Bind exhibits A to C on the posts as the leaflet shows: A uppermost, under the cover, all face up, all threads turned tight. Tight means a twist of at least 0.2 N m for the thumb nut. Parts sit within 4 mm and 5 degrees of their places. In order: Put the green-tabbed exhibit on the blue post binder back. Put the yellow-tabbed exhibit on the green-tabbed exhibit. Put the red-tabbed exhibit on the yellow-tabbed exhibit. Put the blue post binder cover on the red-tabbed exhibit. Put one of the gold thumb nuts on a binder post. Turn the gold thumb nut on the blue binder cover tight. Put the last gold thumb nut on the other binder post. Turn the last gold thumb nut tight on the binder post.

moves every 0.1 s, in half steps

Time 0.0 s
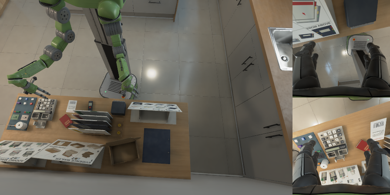C569 R283795371500600500595500470126t518426647i518574647m482574647r482426647e323748436 L463804377500600500405500531126t518574647i518426647m482426647r482574647e445761450

R502498502 L502500502
R500498502
R497502506501498504500
R491508509505494509500 L500498502
R484512514508490515500
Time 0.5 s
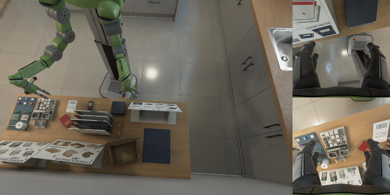C569 R281796372496600502596505472126t518426647i518574647m482574647r482426647e323748436 L463804377500600500405500531126t518574647i518426647m482426647r482574647e445761450

R475516518509486520500
R468520521512480526500
R460518526517474533500
R453516529522470540500
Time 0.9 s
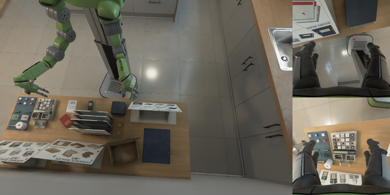C569 R274800376479597509596523486126t518426647i518574647m482574647r482426647e326751437 L463804377500600500405500531126t518574647i518426647m482426647r482574647e445761450

R449510531528466543500
R445500528531462545500
R444490524533458548500
R443480517535454552500
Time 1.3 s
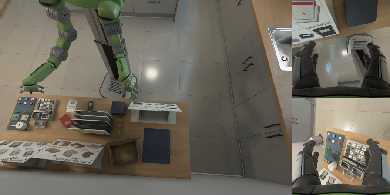C569 R262800382446582518584551519126t518426647i518574647m482574647r482426647e330755440 L463804377500600500405500531126t518574647i518426647m482426647r482574647e445761450

R446470510538450552500e525534524
R453460503540448553500e524538528 Le500500498
R463452492542448555500
R475444480546446558500
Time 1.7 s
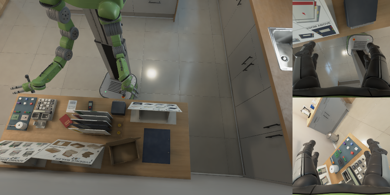C569 R250790382412547510541563566126t518426647i518574647m482574647r482426647e335762445 L463804378500600500405500531126t518574647i518426647m482426647r482574647e445761450

R488440470552444559500
R508438459557440561500
R530442448561440562500
R554448437563438564500
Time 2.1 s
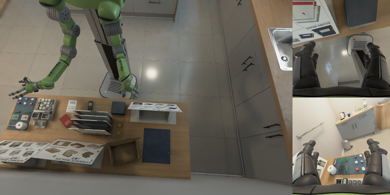C569 R252776371402508481485533593126t518426647i518574647m482574647r482426647e340767454 L463804378500600500405500531126t518574647i518426647m482426647r482574647e445761450

R573458430563438566500
R584468426561440564500
R587476420554442559500
R583482420543442549500
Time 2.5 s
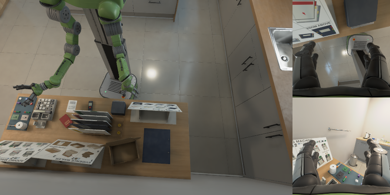C569 R270769353421485441444479580126t518426647i518574647m482574647r482426647e344770462 L463804378500600500405500531126t518574647i518426647m482426647r482574647e445761450

R575490422536442540500
R570498428534444531500
R569510436534446528500
R569522448537446524500
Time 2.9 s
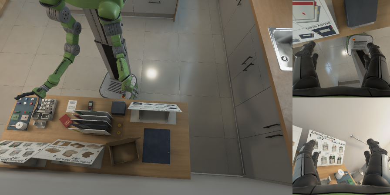C569 R285771338452490413428448546126t518426647i518574647m482574647r482426647e344771464 L463804377500600500405500531126t518574647i518426647m482426647r482574647e445761450

R569536460539448522500
R565546472542452519500
R558554479544454515500
R547552481545456509500
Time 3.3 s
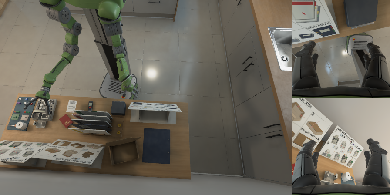C569 R299782331484514402427432502126t518426647i518574647m482574647r482426647e342770463 L463804378500600500405500531126t518574647i518426647m482426647r482574647e445761450

R537548485546460505500
R526542490548466501500
R512540500550472502500
R502536512552476502500
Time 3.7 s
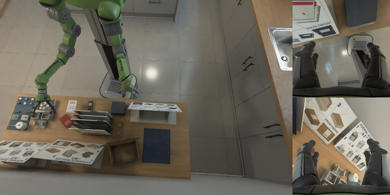C569 R304791329503542409431435468126t518426647i518574647m482574647r482426647e338764455 L463804377500600500405500531126t518574647i518426647m482426647r482574647e445761450

R492534527554480502500
R480528539554486504500
R468522548554490506500
R461514555553494508500
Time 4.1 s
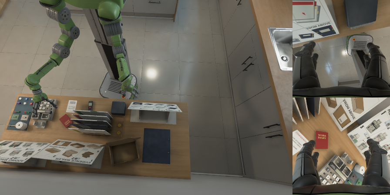C569 R300799338510576436439454436126t518426647i518574647m482574647r482426647e332756447 L463804378500600500405500531126t518574647i518426647m482426647r482574647e445761450

R454506560551498510500
R450498565549500512500
R445490566549502514500
R443482568546504515500
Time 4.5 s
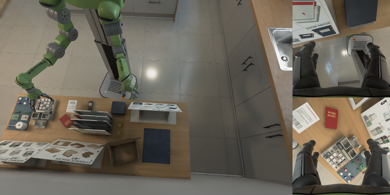C569 R289799353503594465441473424126t518426647i518574647m482574647r482426647e327747441 L463804377500600500405500531126t518574647i518426647m482426647r482574647e445761450

R443474568542506517500
R445470566540508516500
R446464563538508516500
R448462559534506515500
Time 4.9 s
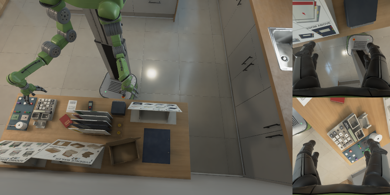C569 R277793367491599492439488421126t518426647i518574647m482574647r482426647e324739437 L463804378500600500405500531126t518574647i518426647m482426647r482574647e445761450

R451460555530506517500
R458460550526506516500
R463460545524506514500
R466462539521506511500
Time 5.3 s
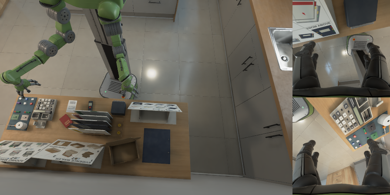C569 R267785377481597511437496422126t518426647i518574647m482574647r482426647e322734435 L463804378500600500405500531126t518574647i518426647m482426647r482574647e445761450

R471468534519506511500
R478472527515504510500
R484476522511502508500
R489482517507502505500
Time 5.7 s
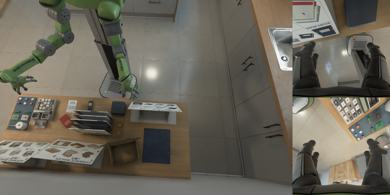C569 R262779383475595521435500424126t518426647i518574647m482574647r482426647e320730434 L463804377500600500405500531126t518574647i518426647m482426647r482574647e445761450

R492490511506502503500
R497494506
hold
hold
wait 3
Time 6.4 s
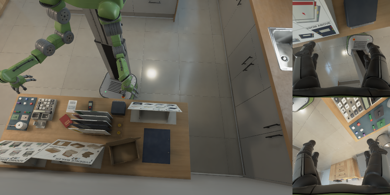C569 R262778384475594523435500424126t518426647i518574647m482574647r482426647e320729434 L463804377500600500405500531126t518574647i518426647m482426647r482574647e445761450

R503498505
hold
hold
hold
R502506502t500504500i500496500m500496500r500504500
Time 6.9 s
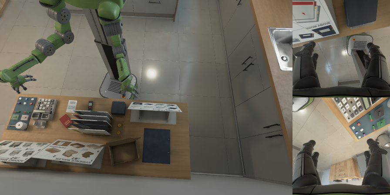C569 R262778384475594523435500424126t518426647i518574647m482574647r482426647e320729434 L463804378500600500405500531126t518574647i518426647m482426647r482574647e445761450

R502512502t500510500i500490500m500490500r500510500
R500510502t500512500i500488500m500488500r500512500
Rt500510500i500489500m500489500r500511500
Rt500507500i500489500m500489500r500511500
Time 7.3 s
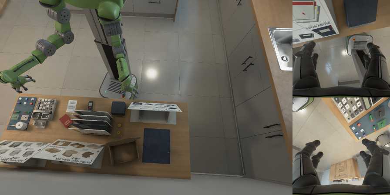C569 R262780384475594523435501424107t518439647i518561647m482561647r482439647e320730434 L463804377500600500405500531126t518574647i518426647m482426647r482574647e445761450

Rt500505500i500489500m500489500r500511500
Rt500505500i500489500m500489500r500511500
Rt500506500i500489500m500489500r500511500
Rt500507500i500489500m500489500r500511500 Le501508496
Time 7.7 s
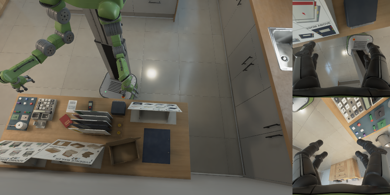C569 R262780384475594523435500424084t518447647i518546647m482546647r482454647e320730434 L463804378500600500405500531126t518574647i518426647m482426647r482574647e445761450

Rt500508500i500489500m500489500r500511500
Rt500509500i500488500m500488500r500511500
Rt500509500i500488500m500488500r500512500
Rt500509500i500488500m500488500r500512500
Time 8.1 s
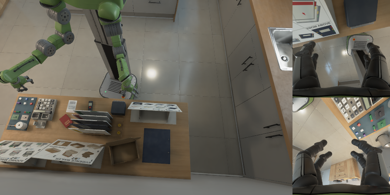C569 R262780384475594523435500424059t518458647i518533647m482533647r482467647e320731434 L463804377500600500405500530126t518574647i518426647m482426647r482574647e445762449

Rt500509500i500487500m500487500r500512500
Rt500512500i500487500m500487500r500513500
Rt500512500i500488500m500488500r500513500
Rt500513499i500494499m500494499r500506499 B500501501
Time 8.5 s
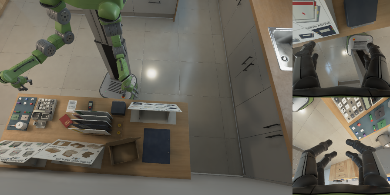C569 R262780384475594523435500424031t518472647i518518647m482518647r482482647e320731434 L463804378500600500405500530126t518574647i518426647m482426647r482574647e445762449

Rt500513499i500495499m500495499r500505499 B499506509
Rt500502499i500496499m500496499r500504499 B497515521
R508496501500500502500t500509497i500482494m500482494r500518494 B495525535
Rt500502500i500499500m500499500r500501500 B492534547
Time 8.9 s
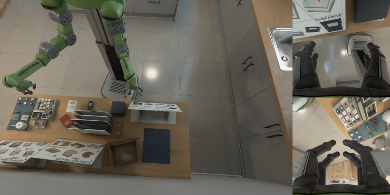C569 R275781373473594520440500420010t518482645i518508644m482508644r482492644e329731429 L477804381501600500403501524126t518574647i518426647m482426647r482574647e452762451

Ri500503501m500503501 B490541559
Rt500501502 B489547567
Rt500503499i500497499m500497499r500503499 B488551573
Rt500514494i500479490m500479490r500521490 B486553576
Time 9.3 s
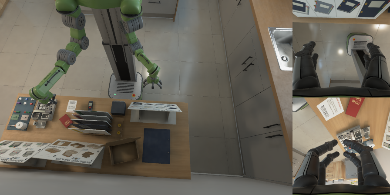C569 R322780349469594515457500410010t518485646i518511645m482511645r482489645e360731415 L518804397500600500400500504126t518574647i518426647m482426647r482574647e477762460

Rt500501501i500502501m500502501r500498501 B486554578
Rt500498502 B486553577
B487551573
B488546566
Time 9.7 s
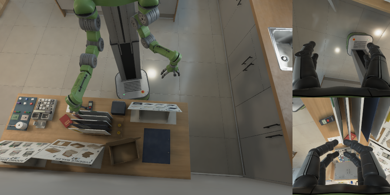C569 R376780335466594508478500402012t518486646i518514647m482514647r482486647e399731407 L557804424500600500402500482126t518574647i518426647m482426647r482574647e503762477

B491540557
B493532547
B495524534
B497514521
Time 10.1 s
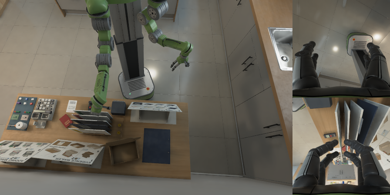C569 R408780332465594503490500400013t518485646i518515647m482515647r482485647e425731406 L576805443500600500405500470126t518574647i518426647m482426647r482574647e518762490

hold
hold
hold
hold
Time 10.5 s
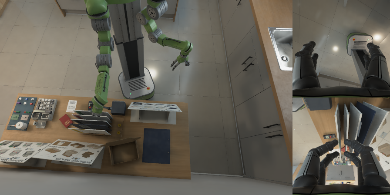C569 R408781331466594503491500400013t518485646i518515647m482515647r482485647e427731406 L576804443500600500405500469126t518574647i518426647m482426647r482574647e519762491

hold
hold
E496500
E476499
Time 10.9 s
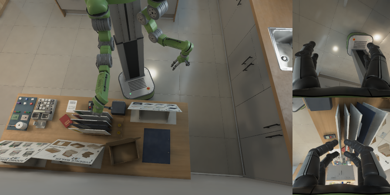C569 R409780332466594503491500400013t518485646i518515647m482515647r482485647e427731406 L577804444500600500405500469126t518574647i518426647m482426647r482574647e519762491

E445498
E411496
E389495
E384495
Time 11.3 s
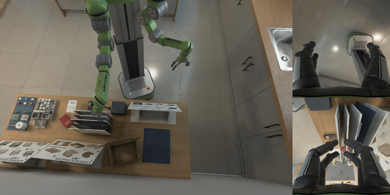C569 R409780331466594503491500400013t518485646i518515647m482515647r482485647e427731406 L576804444500600500405500469126t518574647i518426647m482426647r482574647e519762491

E400496
E432497
hold
hold
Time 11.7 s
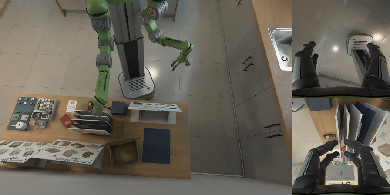C569 R409780331466594503491500400013t518485646i518515647m482515647r482485647e427731406 L576804444500600500405500469126t518574647i518426647m482426647r482574647e519762491

hold
hold
hold
hold
R501514506
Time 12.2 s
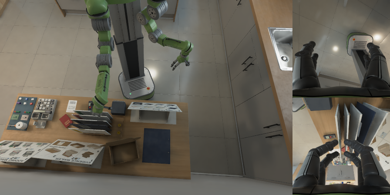C569 R409780331466594503491500400013t518485646i518515647m482515647r482485647e427731406 L576804444500600500405500469126t518574647i518426647m482426647r482574647e519762491

R501532510500498500500
R500554514500496500500
R500566516
R498564514500498500500
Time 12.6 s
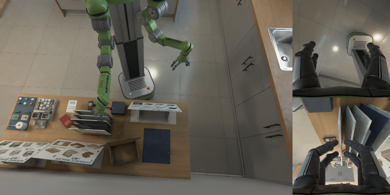C569 R409792334466594503493500400013t518485646i518515647m482515647r482485647e427737409 L576804444500600500405500469126t518574647i518426647m482426647r482574647e519762491

R493552509
R489542505
R487534505
R490528503
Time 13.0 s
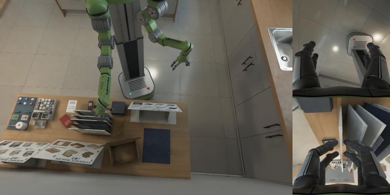C569 R407800335466594503493501400013t518485646i518514647m482515647r482485647e426742410 L576804444500600500405500469126t518574647i518426647m482426647r482574647e519762491

R492520503
R496512502
Ri500504501
R500502498500500500500i500505501
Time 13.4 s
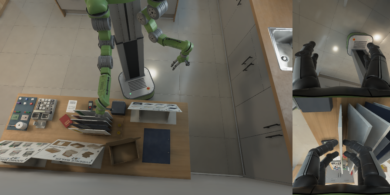C569 R406803335466594502494500400010t518485646i518511646m482515647r482485647e426743411 L576804444500600500405500469126t518574647i518426647m482426647r482574647e519762491

Rt500502500i500500501m500497500r500503500
R500502500t500504500i500498501m500495500r500505500
Rt500504500i500498501m500494500r500505500
Rt500504501i500496501m500494500r500506500
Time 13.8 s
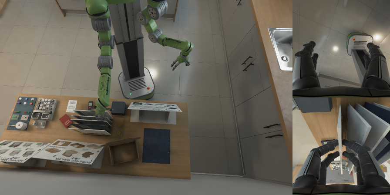C569 R407803335466594502494500400004t518489647i518508647m482510647r482489647e426743411 L576804444500600500405500469126t518574647i518426647m482426647r482574647e519762491

Rt500499500i500501500m500494500r500501500
Rt500501499i500498499m500498499r500503499
Rt500514493i500480490m500481490r500520490
Rt500526485i500465477m500467477r500537476
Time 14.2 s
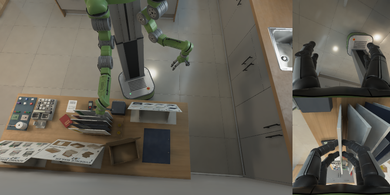C569 R406803335466594502493500400001t518490646i518507646m482507646r482490647e426743411 L576804444500600500405500469126t518574647i518426647m482426647r482574647e519762491

Rt500532479i500457465m500458466r500545465
hold
Rt500530480i500458466r500543466
hold
Rr500542467
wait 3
R498496502
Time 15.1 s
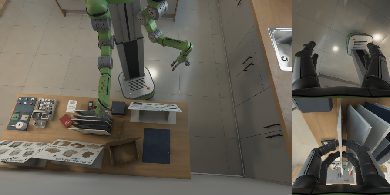C569 R406803335466594502494500400000t518492645i518506646m482507646r482492646e426743411 L576804444500600500405500469126t518574647i518426647m482426647r482574647e519762491

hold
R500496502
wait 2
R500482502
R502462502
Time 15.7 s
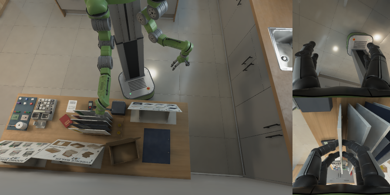C569 R406802335466594502494500400000t518492645i518507646m482507646r482492646e426743411 L576804444500600500405500469126t518574647i518426647m482426647r482574647e519762491

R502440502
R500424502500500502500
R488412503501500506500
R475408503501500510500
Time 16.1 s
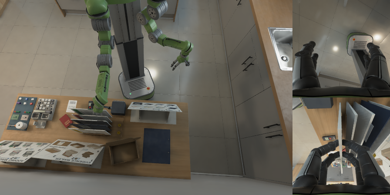C569 R405788334465594502494500400000t518492645i518507646m482507646r482492646e426736410 L576804444500600500405500469126t518574647i518426647m482426647r482574647e519762491

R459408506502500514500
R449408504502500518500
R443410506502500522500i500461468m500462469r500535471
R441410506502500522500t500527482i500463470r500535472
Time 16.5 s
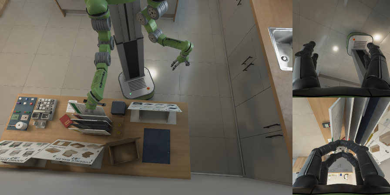C569 R395769335454589502494500400000t518494644i518503644m482504644r482498643e424729409 L576804444500600500405500469126t518574647i518426647m482426647r482574647e519762491

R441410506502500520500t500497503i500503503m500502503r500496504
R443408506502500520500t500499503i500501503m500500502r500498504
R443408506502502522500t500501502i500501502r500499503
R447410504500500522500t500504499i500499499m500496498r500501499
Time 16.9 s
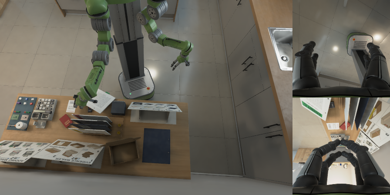C569 R384752336443582503494500400000t518491647i518505647m482507648r482494647e422723407 L576804444500600500405500469126t518574647i518426647m482426647r482574647e519762491

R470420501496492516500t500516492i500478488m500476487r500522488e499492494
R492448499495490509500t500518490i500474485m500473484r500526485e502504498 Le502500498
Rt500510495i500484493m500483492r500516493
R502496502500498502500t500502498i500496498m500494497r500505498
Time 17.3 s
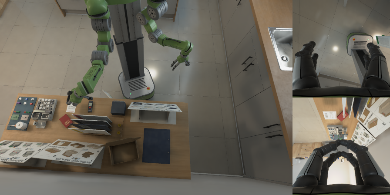C569 R379738335436577499499497400000t518494646i518504646m482505647r482495646e422722406 L576804444500600500405500469126t518574647i518426647m482426647r482574647e519762491

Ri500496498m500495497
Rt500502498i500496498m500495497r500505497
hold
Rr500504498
